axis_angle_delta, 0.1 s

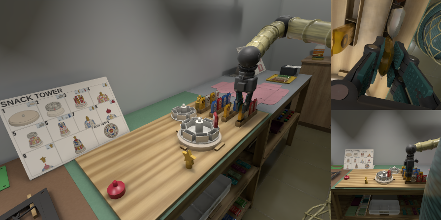R 509 -320 888, -1 0 -100, -80 60 1, 15. Base. Camera 734 480 1246, 16 -89 -42, -99 -15 -5

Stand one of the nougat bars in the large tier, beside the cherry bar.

position: 0.3 0.3 5.4; rotation: -0.99 -0.16 0.00 0.1; gripper: 0.8
base: 0.0 0.0 0.0
